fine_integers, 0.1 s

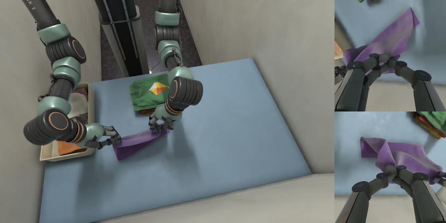R 552 -74 180, -1 38 -93, -46 82 34, 0, tips 0 0 143, 12 0 143, -12 8 147. L 535 97 181, 6 -38 -92, 39 86 -32, 0, tips 0 6 145, 12 -9 146, -12 -7 148. Base. Camera 724 96 760, -39 8 -92, 19 98 0
55191,-7432,18019,-7152,29213,5789,0,0,-19,14323,1151,-32,14257,-1152,838,14689,53464,9686,18069,5723,29002,-5485,0,0,619,14519,1151,-888,14557,-1152,-733,14771,0,0,0

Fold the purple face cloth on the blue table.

54754,-7505,17226,-7370,29241,5896,54,0,2316,12670,1151,-1327,13492,-1152,-1668,13347,52772,9641,17222,5564,29145,-5639,0,0,-2257,12638,1152,1154,13473,-1151,1921,13318,-15,3,1
